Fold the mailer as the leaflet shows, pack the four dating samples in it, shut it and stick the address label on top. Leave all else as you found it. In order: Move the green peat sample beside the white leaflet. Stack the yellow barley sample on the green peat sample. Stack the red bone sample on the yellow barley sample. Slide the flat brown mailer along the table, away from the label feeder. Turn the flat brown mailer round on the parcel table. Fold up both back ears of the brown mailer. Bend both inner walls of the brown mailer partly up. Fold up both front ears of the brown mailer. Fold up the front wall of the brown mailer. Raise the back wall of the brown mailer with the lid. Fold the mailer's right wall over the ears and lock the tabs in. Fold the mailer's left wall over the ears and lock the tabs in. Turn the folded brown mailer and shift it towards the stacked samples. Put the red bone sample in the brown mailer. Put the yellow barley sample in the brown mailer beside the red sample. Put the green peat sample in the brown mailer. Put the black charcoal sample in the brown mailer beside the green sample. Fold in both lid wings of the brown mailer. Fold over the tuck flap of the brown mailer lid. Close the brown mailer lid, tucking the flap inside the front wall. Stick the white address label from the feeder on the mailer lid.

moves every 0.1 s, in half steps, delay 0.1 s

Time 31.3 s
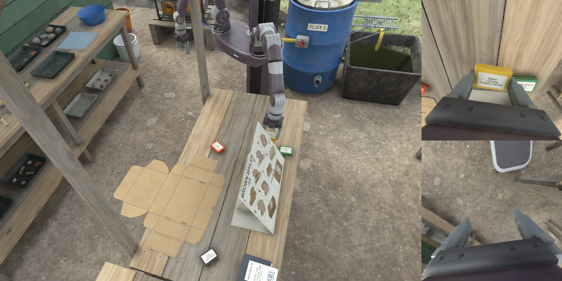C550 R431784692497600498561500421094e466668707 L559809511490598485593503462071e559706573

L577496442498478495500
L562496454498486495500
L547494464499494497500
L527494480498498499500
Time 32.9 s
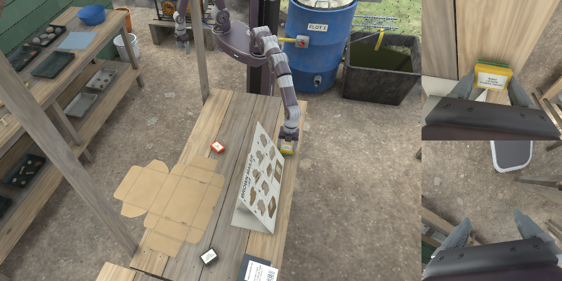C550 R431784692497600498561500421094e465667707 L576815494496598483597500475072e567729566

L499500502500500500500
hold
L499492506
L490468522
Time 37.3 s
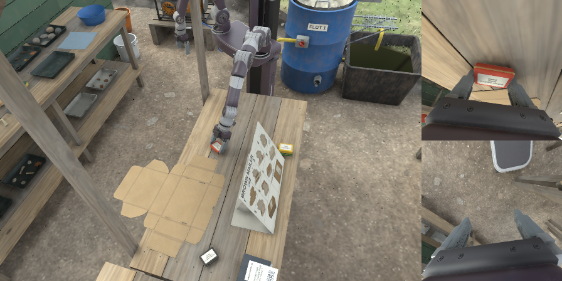C550 R431784692497600498561500421094e466668707 L482820505465589472562500422071e524726572

L522470510
L546444516498498499500
L577444522500490500500
L600462525502482501500
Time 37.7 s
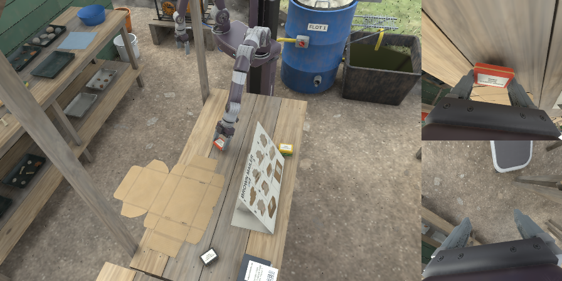C550 R431784692497600498561500421094e466668707 L489813507465589471563499423071e526719573

L613478523502478501500
L617486523501476498500
L618490521501476498500
L618490517501476498500
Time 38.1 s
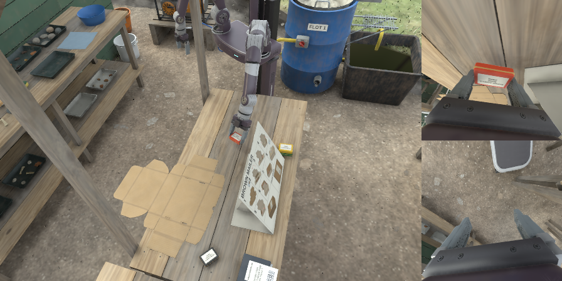C550 R431784692497600498561500421094e466668707 L513809511470589466575500434071e538707576

L620488509501474498500
L618488496500474500500
L617488482500476500500
L616488472501476498500
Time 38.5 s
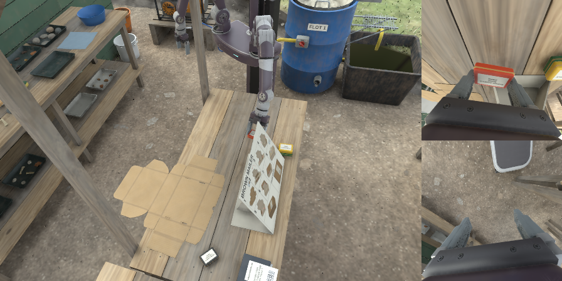C550 R431784692497600498561500421094e466668707 L538806511476589461586501449071e551703579

L615488465501476498500
L611488463498476499500
L601488466498474499500
L588488468499476497500
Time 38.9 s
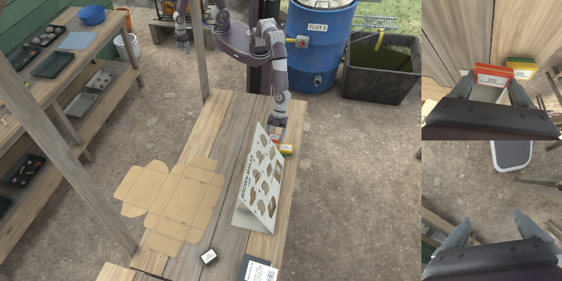C550 R431784692497600498561500421094e466668707 L562804502483589458594501465071e563704576

L571490475499484497500
L555492482498490499500
L530494491
L509496500
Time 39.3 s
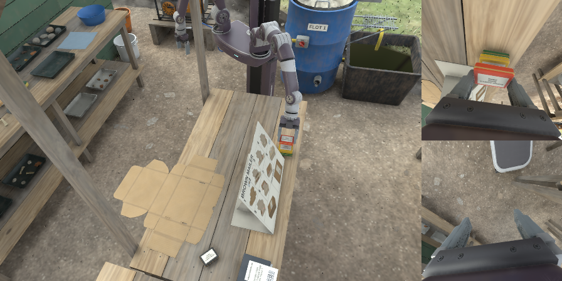C550 R431784692497600498561500421094e466668707 L576803497489589456597500475071e570707574

hold
hold
hold
hold
L498512487
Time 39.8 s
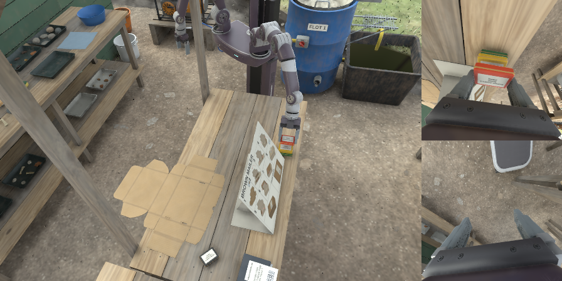C550 R431784692497600498561500421094e466668707 L576803497489589456597500475071e570707574

L495528477
L495536484500500500500
L497530494
L498516499
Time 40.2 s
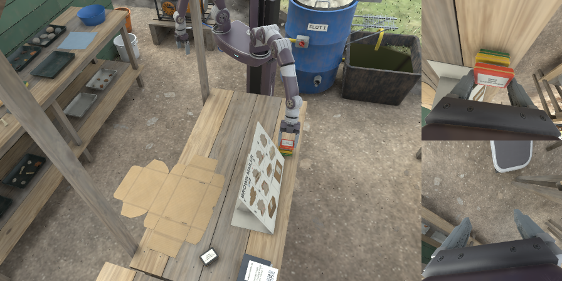C550 R431784692497600498561500421094e466668707 L575808493489589456597500475071e570713571

L499502502500500500515
L500502504
hold
hold
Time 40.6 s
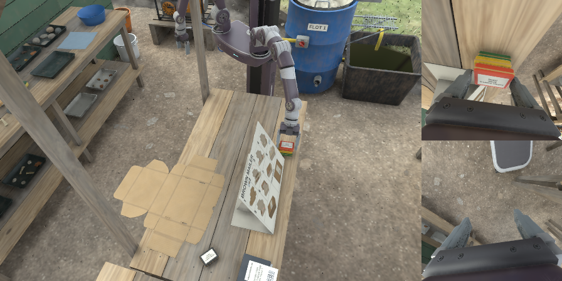C550 R431784692497600498561500421094e466668707 L575811493489589457597500475086e570716571

L499490506
L492462518
L479434530
L449424538497504501500
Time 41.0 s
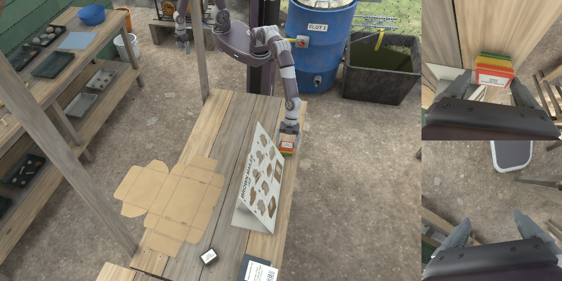C550 R431784692497600498561500421094e466668707 L575808494489589456597500475086e569712572

L420426543497506501484
L401432544497508501500
L394438540497508501500
L389440540496508503500
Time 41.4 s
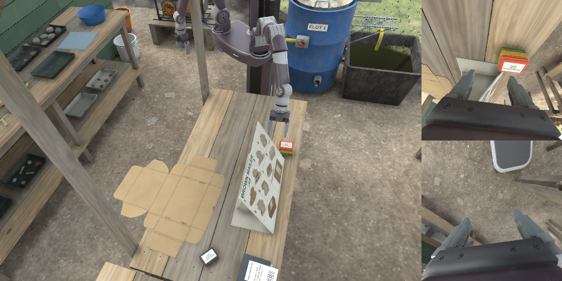C550 R431784692497600498561500421094e466668707 L560793503487588454596499472070e561695580

L392440539496508503500
L391438541496508503500
L389442537496508503500
L384458525495506502500
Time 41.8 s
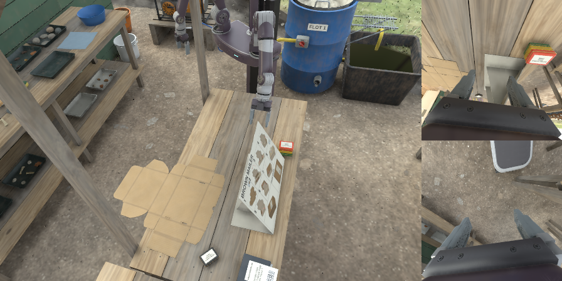C550 R431784692497600498561500421094e466668707 L536780511484586452594499467070e549684589

L381480510495506502500
L386514483496506503500
L396542461494506503500
L403562449493506505500
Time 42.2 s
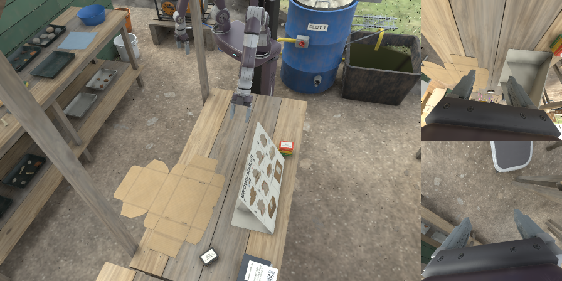C550 R431784693497600498561500421094e466668707 L512777513482585450593498463070e537682591

L409568446493504505500
L411570446493504505500
L411568446491504504500
L414568448491504504500
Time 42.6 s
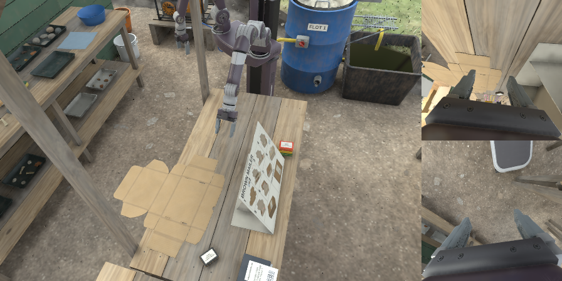C550 R431784692497600498561500421094e466668707 L492791501478582447592499460070e526700580

L417568448490502506500
L424562451492502507500
L434552457493502505500
L449540465494502503500
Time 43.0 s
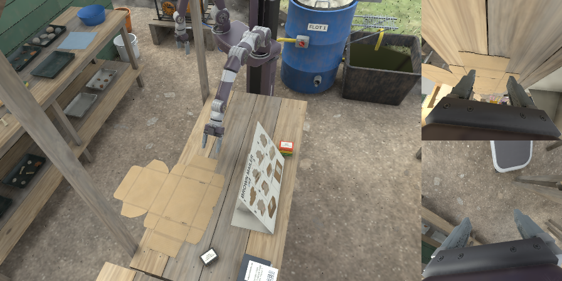C550 R431784692497600498561500421094e466668707 L473806490474579444591500458070e516725575

L465530476
L482514490
hold
hold
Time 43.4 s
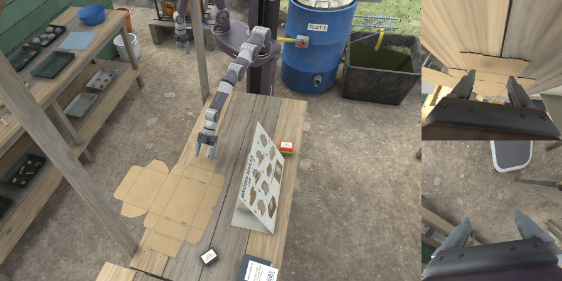C550 R431784692497600498561500421094e466667707 L465813484473577442591500458070e514747575

hold
L503514499496502503500
L505528498494504503500
L505528498494504503500
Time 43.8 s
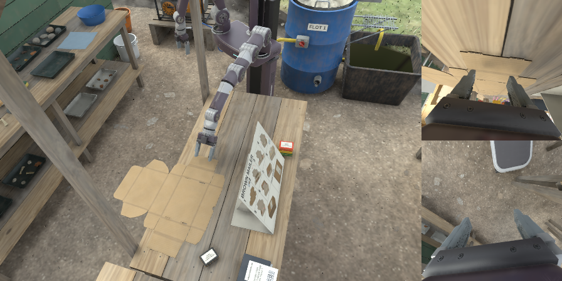C550 R431784692497600498561500421094e466668707 L465814484472576441590500457070e514749575

L505520498494504503500
L504512500
hold
hold
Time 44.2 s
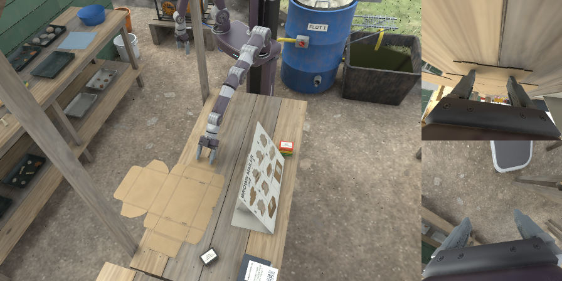C550 R431784693497600498561500421094e466667707 L466819483469573439589500455070e515753575

hold
L505506512
L508506523503498499500
L512508541506498497500
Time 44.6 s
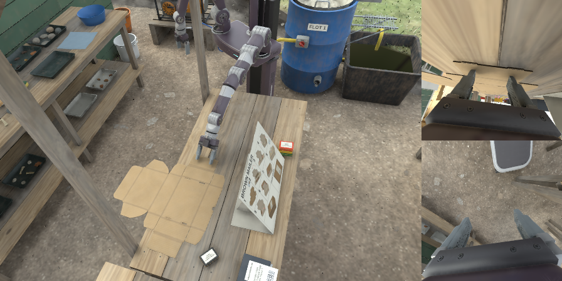C550 R431784692497600498561500421094e466668707 L466819483469572439589500455070e515751575

L515508556
Re502500501 L518508567508500498500e493430508
L517510569509500496500e499450518
L518510571509498496500e502466529
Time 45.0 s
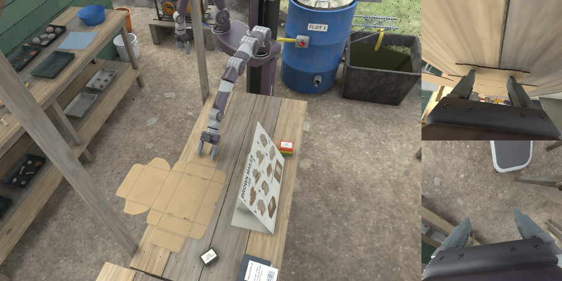C550 R431784692497600498561500421094e466668707 L468819492470574440589500455070e514736576

Re500502500 L520510572509498496500e506476535
L521510571509498496500e509482537
Re500502500 L519510570511498497500e509482534
Re490496497 L519510570511498497500
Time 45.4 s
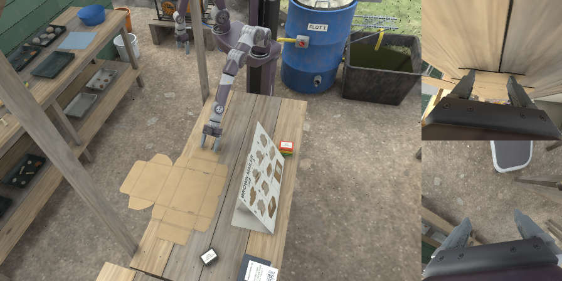C550 R431784692497600498561500421094e467668708 L471819505472577442590500456070e516730583

L520512568509498496500
L517508564509500496500
L519506565509500496500
L520506568509498496500
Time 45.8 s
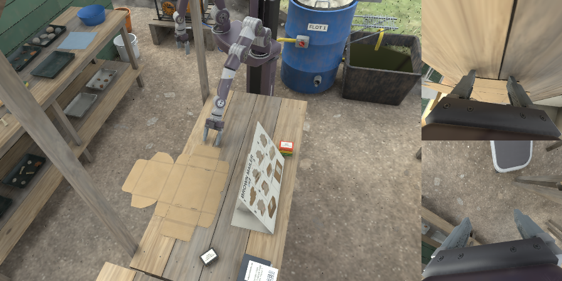C550 R431784692497600498561500421094e465667707 L475820517474580446590500457070e519727592

L517506564508498498500
L515506552508500498500
L512506536
L506506522
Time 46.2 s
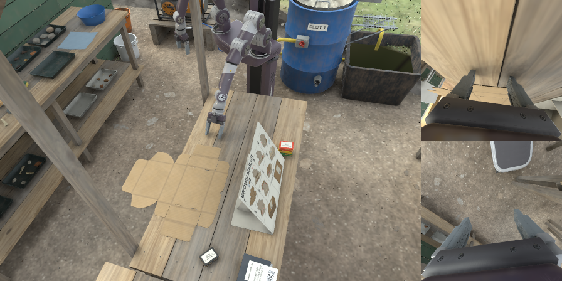C550 R431784693497600498561500421094e466667707 L478820528476582449590500457070e521724599

hold
L504506509
hold
L503504506503498499500
L499488490500498500500
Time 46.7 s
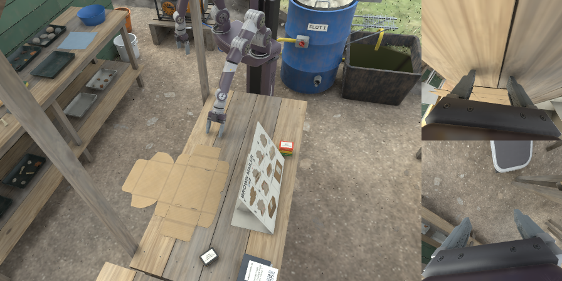C550 R431784692497600498561500421094e466667707 L478820530476583449590500457070e522724600

L490472467497498501500
L477468437495498504500
L471478420494500503500
L465486410494500503500
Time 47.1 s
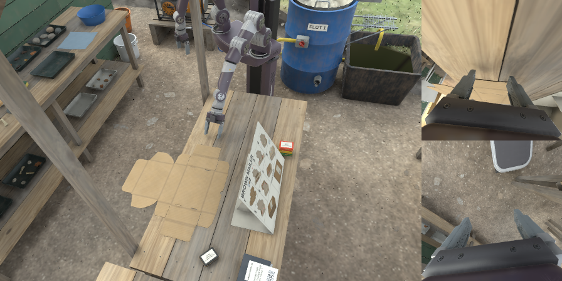C550 R431784693497600498561500421094e466667707 L476816523476582448591500458070e519722595

L462492406494500503500
L463496405491500504500
L465498406491500504500
L471510416491498504500
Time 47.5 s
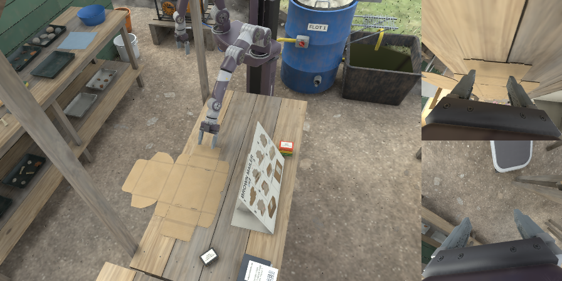C550 R431784692497600498561500421094e466667707 L467815503474579444591500458070e513727582

L475522429491498504500
L484526450492500502500
Re496502498 L493524471e508616507
L499516490e509582512
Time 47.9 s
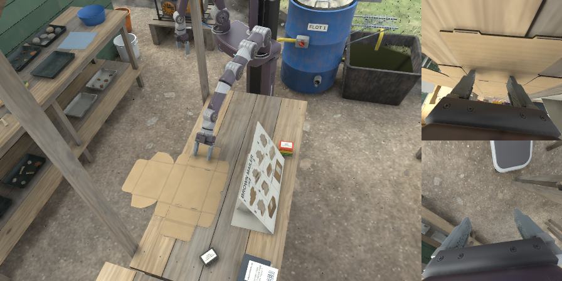C550 R431784692497600498561500421094e466667707 L462819488473575440591500459070e511748577

L502516501499500502500e505544507
Le503516504
hold
Le500500500
